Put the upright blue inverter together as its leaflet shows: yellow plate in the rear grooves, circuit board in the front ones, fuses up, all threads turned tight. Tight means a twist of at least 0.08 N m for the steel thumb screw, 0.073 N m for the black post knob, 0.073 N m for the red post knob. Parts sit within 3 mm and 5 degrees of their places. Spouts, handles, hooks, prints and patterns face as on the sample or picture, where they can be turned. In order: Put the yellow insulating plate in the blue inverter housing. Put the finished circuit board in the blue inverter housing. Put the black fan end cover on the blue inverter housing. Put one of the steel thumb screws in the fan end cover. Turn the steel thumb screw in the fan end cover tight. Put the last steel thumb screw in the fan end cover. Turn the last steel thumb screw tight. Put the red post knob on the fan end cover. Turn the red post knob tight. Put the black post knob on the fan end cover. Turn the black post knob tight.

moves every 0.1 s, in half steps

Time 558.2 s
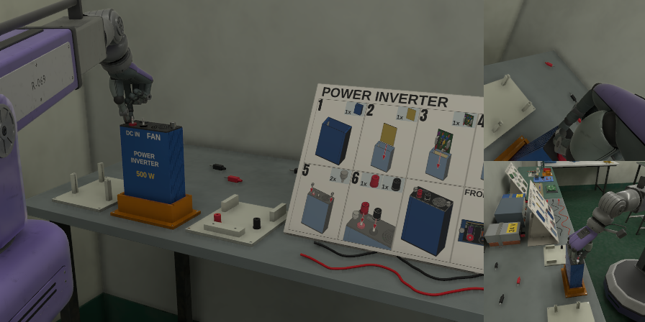C517 R437577598501600500527500596000t515541620i516563622m506534577r492528566l483531557e431529545

R502496498500512500500m500499496r500500497
R500496498502518500500m501499496r500501497
R502496500502520500500m501499496
R502496498500520500500m500499496
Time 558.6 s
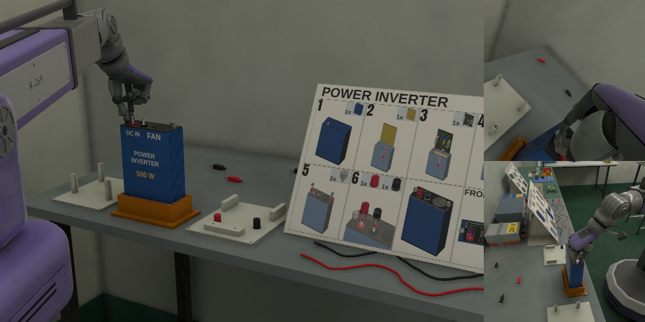C517 R437577598501600501538499593000t514541620i516563622m507533573r492529564l483531556e428529545

R502496498500520500500
R502498498500520500500
R502498498500520500500
R502496498500520500500
